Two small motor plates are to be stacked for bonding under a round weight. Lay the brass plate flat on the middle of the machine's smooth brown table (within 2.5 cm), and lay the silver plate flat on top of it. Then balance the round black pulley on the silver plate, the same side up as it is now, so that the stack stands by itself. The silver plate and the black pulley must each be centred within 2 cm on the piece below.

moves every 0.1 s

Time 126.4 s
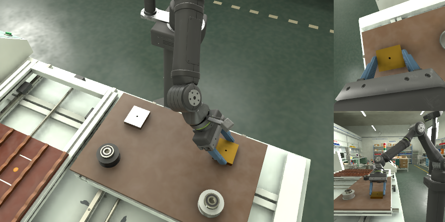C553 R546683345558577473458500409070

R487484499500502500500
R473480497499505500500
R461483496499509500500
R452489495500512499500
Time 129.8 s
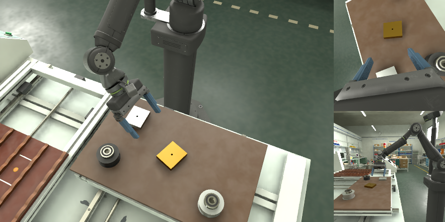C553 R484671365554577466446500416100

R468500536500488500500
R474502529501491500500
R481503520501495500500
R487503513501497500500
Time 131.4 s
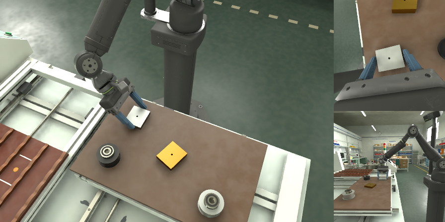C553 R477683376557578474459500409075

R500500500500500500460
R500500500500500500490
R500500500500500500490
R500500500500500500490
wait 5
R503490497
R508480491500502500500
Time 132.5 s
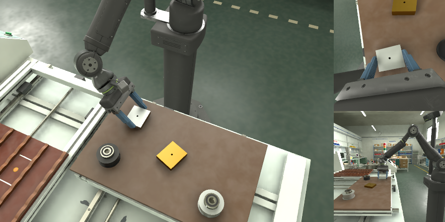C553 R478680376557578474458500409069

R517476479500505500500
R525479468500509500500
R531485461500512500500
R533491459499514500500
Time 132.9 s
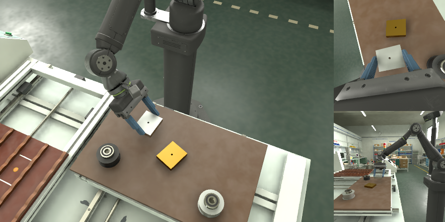C553 R489673362553578466446500416069

R533497459499514500500
R531500461499513500500
R526503467500510500500
R522505473500508500500
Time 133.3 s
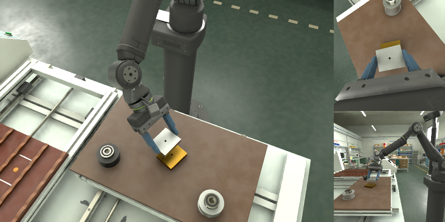C553 R501673346546578458433500426069

R515505481499505500500
R509504488499503500500
R504503495
hold
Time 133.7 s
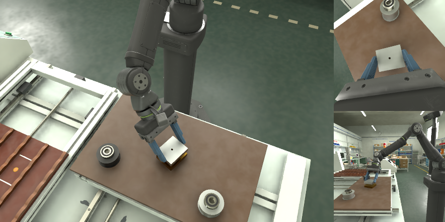C553 R505675342544578456430499429069

R500499500
hold
R500500500
R500506500
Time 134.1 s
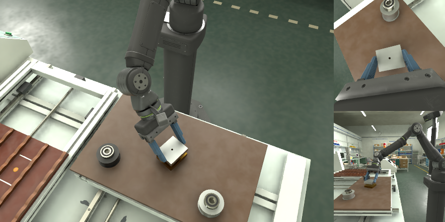C553 R505675342544578456430499429069

R500510500
R500510500
R499508500500500500531
R499505500
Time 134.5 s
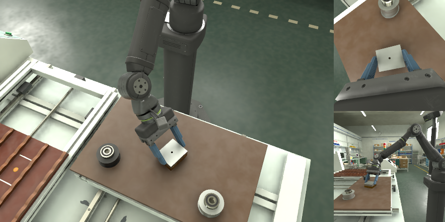C553 R505679342544578456430499429069

hold
hold
hold
hold
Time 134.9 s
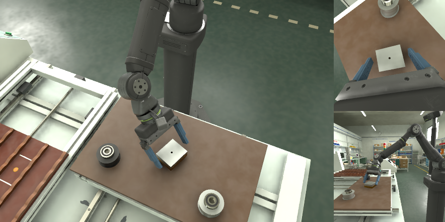C553 R505679342544578456430500429100

hold
hold
R497489501
R491478503
R477471504500504499500
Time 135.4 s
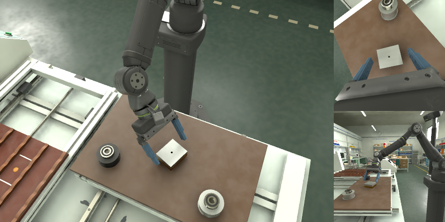C553 R502673342544578455429499429100

R465473504500509499500
R457479505500514499500
R453486505499516500500
R451493505499517500500
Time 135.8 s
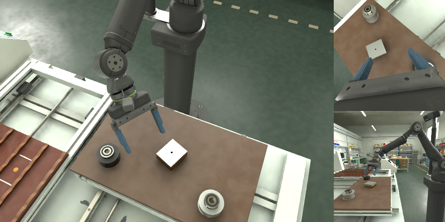C553 R483665345535577446416500445100

R454497504500517500500
R454502504500517499500
R455504504499515499500
R460506504499512500500
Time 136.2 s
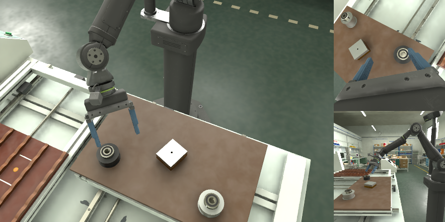C553 R464666347523576439406501466100

R469507504500509500500
R478507503500506500500
R485505502
R493503500
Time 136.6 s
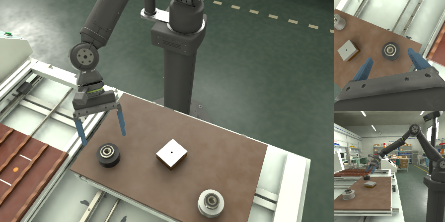C553 R456668348519576438404501472100

R498501500
R500500500500501500500
hold
hold
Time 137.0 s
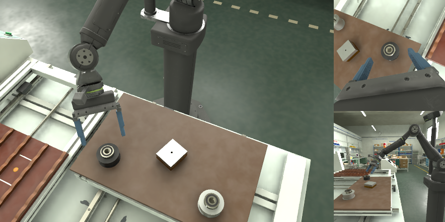C553 R455669348518576437404501473100

R502508495
R503516490500500501500
R504522487
R504522488
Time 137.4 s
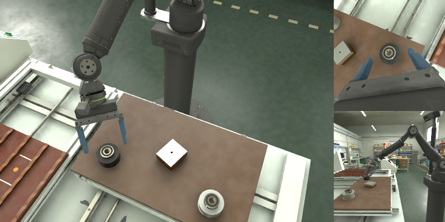C553 R456674344517576437404500473100

R503521490
R502517492500500500460
R502512494499500500460
R501509496500500500460
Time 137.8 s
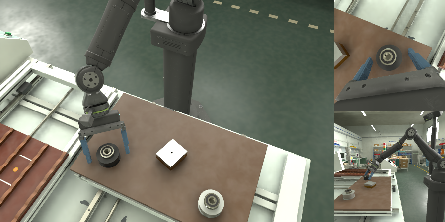C553 R458682341518576437404500473100

hold
R500501499
R501500500500500500460
R501501500500500500460
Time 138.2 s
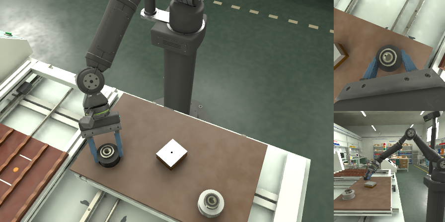C553 R458683340518576438404500473060

R500500500500500500460
R500500500500500500460
R500500500500500500490
R500500500500500500490
R500500500500500500490
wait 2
R504488500
R510477501
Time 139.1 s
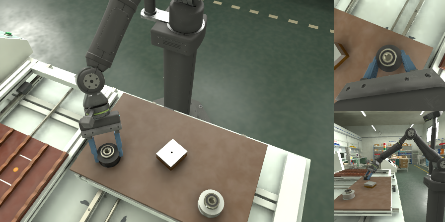C553 R458683340518576438404500473059

R525470501
R540473501
R551478501
R554487502
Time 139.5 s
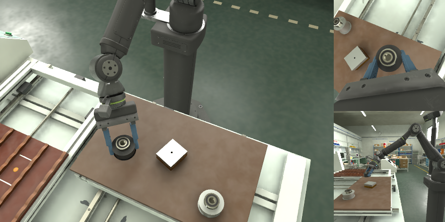C553 R470671340517576437404500473059

R557494502
R554498501
R545502501
R538504501
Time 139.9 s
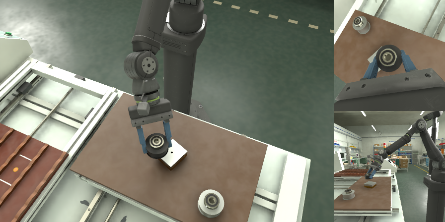C553 R494669341517576437404500473059

R527505501
R518504501
R508502500
hold
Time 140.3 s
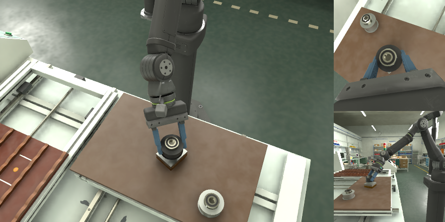C553 R504672341517576438404500473059

hold
hold
R499505501
R500510501
R500510500
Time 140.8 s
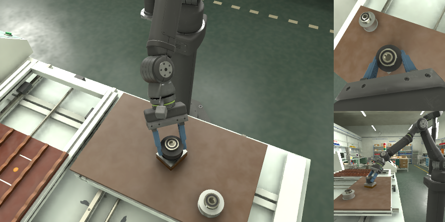C553 R504674341518576437404500473059

R500507500
R500504500
hold
hold
R500500500500500500540
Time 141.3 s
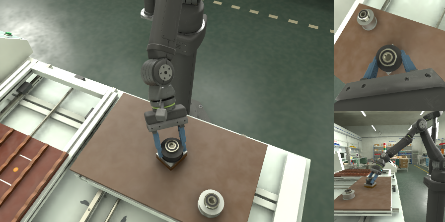C553 R504676341518576437404500473059

R500500500500500500540
R500500500500500500540
R500500500500500500533
hold
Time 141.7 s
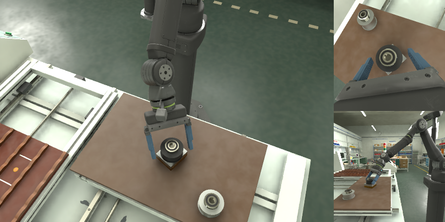C553 R504676341518576437404500473100

hold
R499495503
R497486509
R495475517
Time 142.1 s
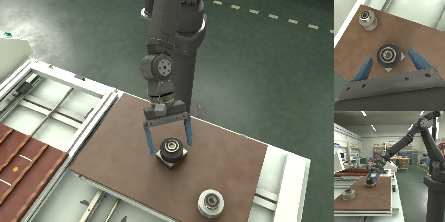C553 R503672343517576437404500473100

R493468524
R492466529
R491468529
R493475525
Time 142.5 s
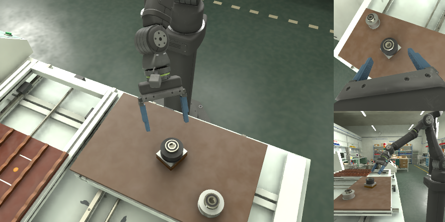C553 R500658355517576437404500473100

R495483518
R497491510
hold
R500500501
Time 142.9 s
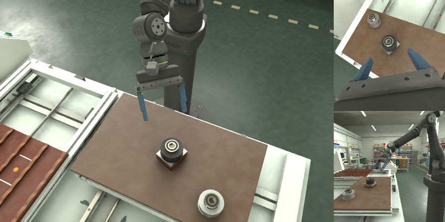C553 R499655359517576437404500473100

hold
hold
R500500500
hold
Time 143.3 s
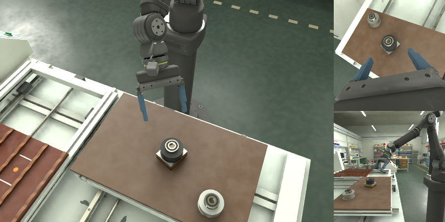C553 R499655359518576437404500473100

hold
hold
hold
hold
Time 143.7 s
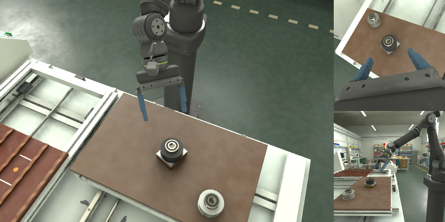C553 R499655359518576437404500473100

done
